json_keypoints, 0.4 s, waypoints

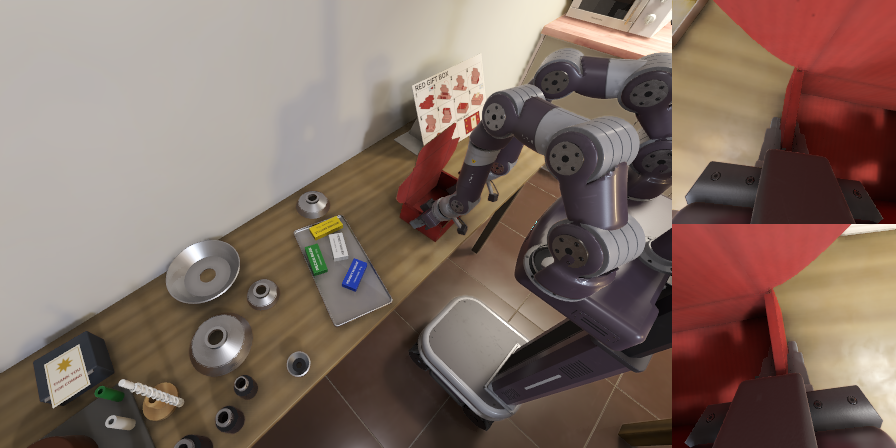R 442 -116 25, 49 3 -87, 7 -100 0, 14. L 429 108 30, 49 4 -87, 6 -100 -1, 13. Base. Camera 128 723 844, 46 -40 -79, -66 -75 -1
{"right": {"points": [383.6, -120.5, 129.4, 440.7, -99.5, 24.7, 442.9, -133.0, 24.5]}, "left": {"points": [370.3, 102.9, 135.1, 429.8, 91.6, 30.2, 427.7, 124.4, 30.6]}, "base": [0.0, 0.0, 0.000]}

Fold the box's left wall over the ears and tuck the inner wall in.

{"right": {"points": [382.5, -120.0, 123.0, 441.5, -101.0, 19.2, 443.5, -130.5, 19.1]}, "left": {"points": [370.5, 102.1, 127.0, 429.8, 93.7, 22.2, 428.1, 120.0, 22.4]}, "base": [0.0, -0.1, 0.000]}
